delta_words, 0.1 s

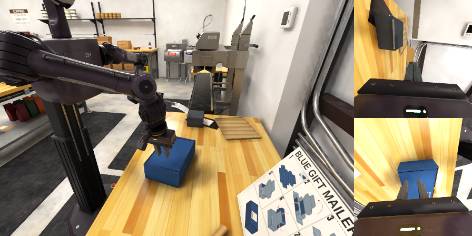R -54 422 520, 10 97 24, -93 0 37, 24. L -28 433 1025, 97 14 -20, 14 -99 -3, 0. Base. Camera 596, 0 46 89, 100 0 0

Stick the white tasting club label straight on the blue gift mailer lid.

R right 1 down 1 L left 6 down 2 near 51 cw 1 open 1 B500500500
